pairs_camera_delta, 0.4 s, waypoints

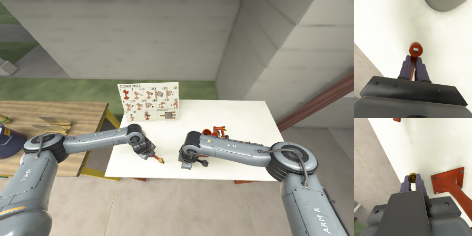R 50 264 699, -4 52 85, 15 -84 52, 17. L -170 231 766, 3 46 89, 55 -75 37, 15. Base. Camera 831, 0 -53 -85

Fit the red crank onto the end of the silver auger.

R: position x=+0 y=+0 z=+0 grip=-16 | L: position x=+32 y=-21 z=-5 rotation rx=+18.1 ry=+16.2 rz=+13.2 grip=-15 | base forward=+0 left=+0 turn_left=+0.0
